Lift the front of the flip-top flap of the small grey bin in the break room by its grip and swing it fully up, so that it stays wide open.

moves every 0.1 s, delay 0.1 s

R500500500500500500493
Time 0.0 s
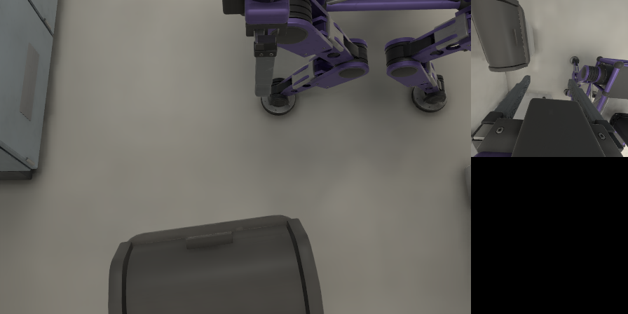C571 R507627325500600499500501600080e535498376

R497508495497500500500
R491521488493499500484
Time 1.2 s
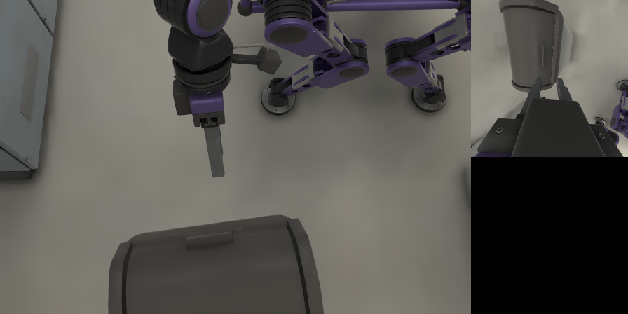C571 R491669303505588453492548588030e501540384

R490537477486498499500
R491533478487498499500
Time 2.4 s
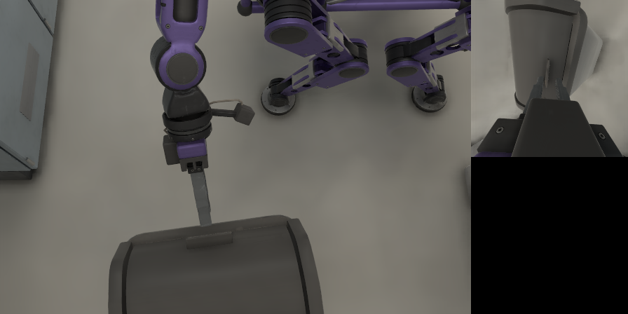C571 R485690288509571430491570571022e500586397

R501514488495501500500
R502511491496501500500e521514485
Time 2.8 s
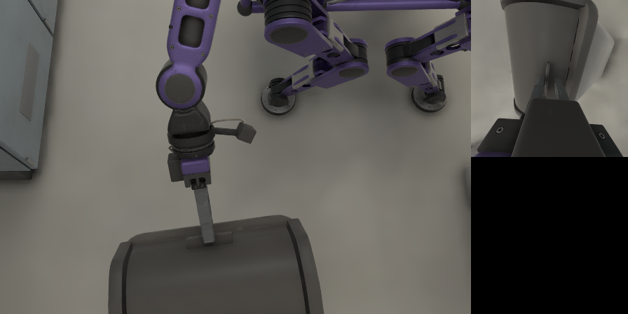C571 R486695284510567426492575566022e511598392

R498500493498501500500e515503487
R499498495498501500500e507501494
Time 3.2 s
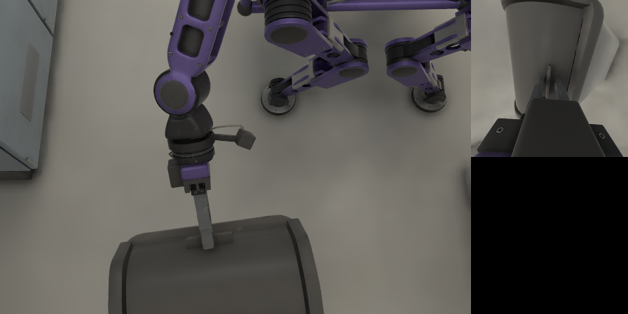C571 R486696281510564424492577564022e517599386

hold
hold
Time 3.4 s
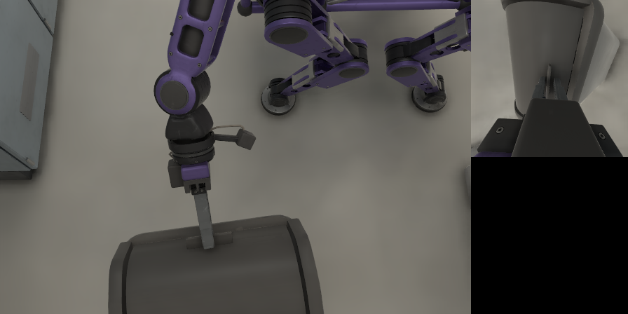C571 R486696281510564424492577564011e517599386

hold
hold
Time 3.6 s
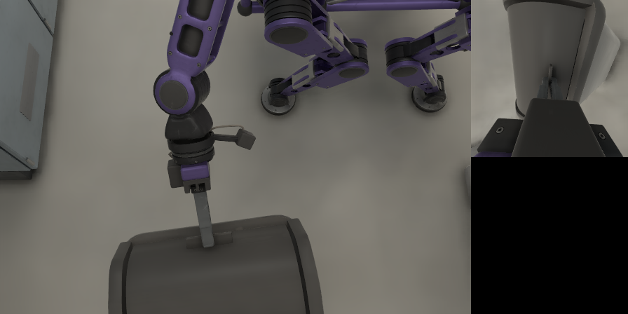C571 R486696281510564424492577563006e517599386

hold
R500496502506500501500
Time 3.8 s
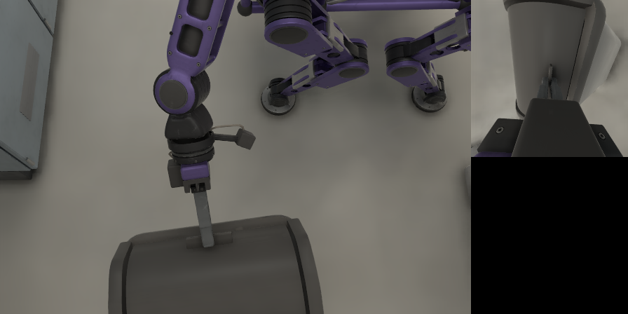C571 R486696281510563423492577563005e517599386

R500490504512500502500
R500484505516500502500
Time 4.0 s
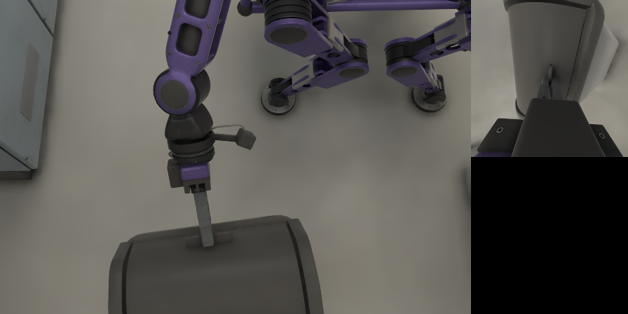C571 R486694281509567426491574566005e515597386

R500482504517499502500
R500479502516499502500
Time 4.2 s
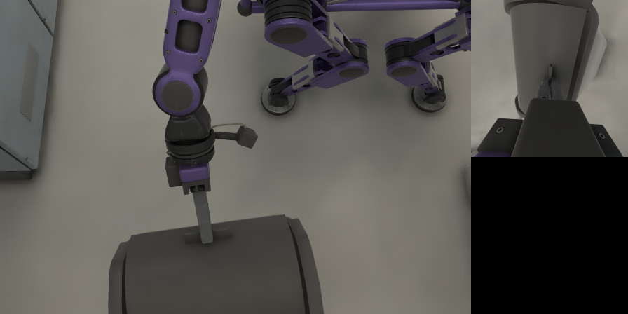C571 R486691282508575435491566575005e510587383

R500478500514500502500
R500476497512500501500
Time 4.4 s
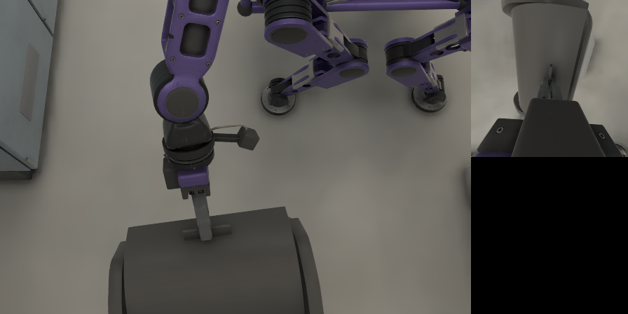C571 R486688283507582443490558581005e512577376

R500474494510499501500
R500475492508499501500
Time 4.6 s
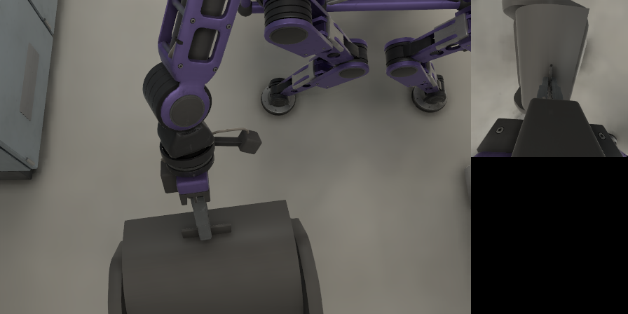C571 R486682282506588453490547588006e516571371

R500478490507499502514
R500481488505500502505
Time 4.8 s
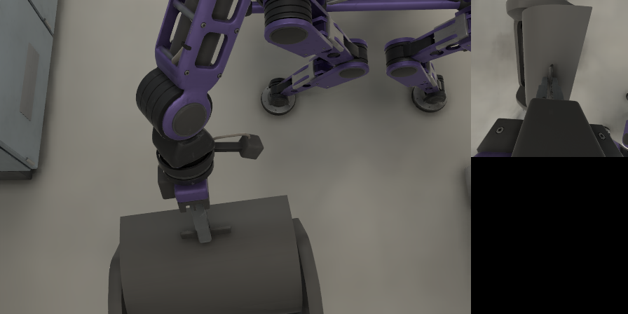C571 R486677281506591460489541591008e520568367

R500482486502500501500
R501489490501499500500
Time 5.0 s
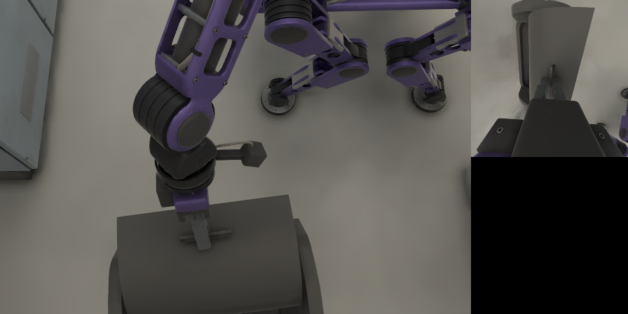C571 R486673278505593463489538592013e523568365

R501494493
R501497495500500500500
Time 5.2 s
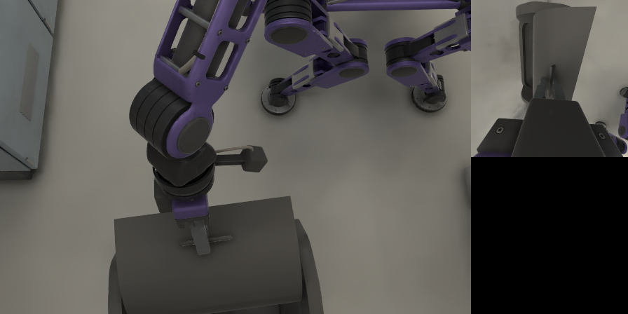C571 R487670276505593464488536592013e524569364

hold
hold
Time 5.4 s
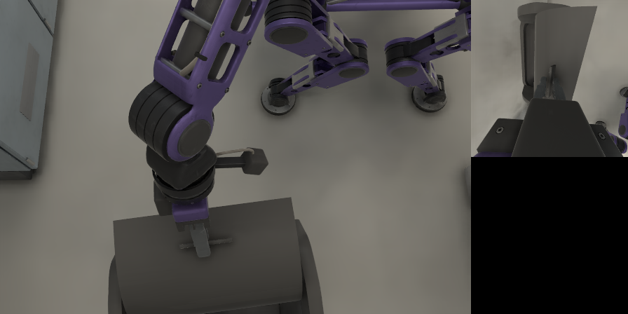C571 R487670275505593464488536593013e525570364

hold
R500486505499500500505
